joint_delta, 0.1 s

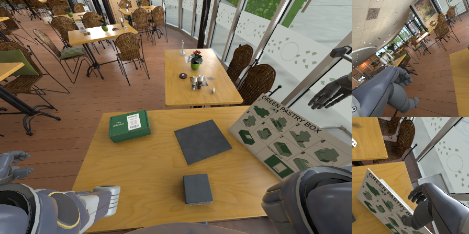R joints 72 86 -52 53 58 -103 21, 429 -612 335, -23 33 -92, 60 -70 -40, 44, tips 15 17 125, 21 76 126, 4 76 126, -13 77 122, -27 79 109. L joints 43 18 44 116 33 -90 -44, 278 567 224, 31 22 -92, -76 -52 -38, 41, tips 15 -19 124, 21 -75 125, 4 -75 125, -13 -76 122, -28 -77 109. Torso joints 620. Base. Head -3 52. Camera 108 -5 695, 62 -3 -78, -5 -100 0

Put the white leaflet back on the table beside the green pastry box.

R492505471435493531483501t500500500i500500499m500500500r500500500l500499500 L500499501499501501499500t500500500i500500500m500500500r500500500l500500500 B500500500 E500500
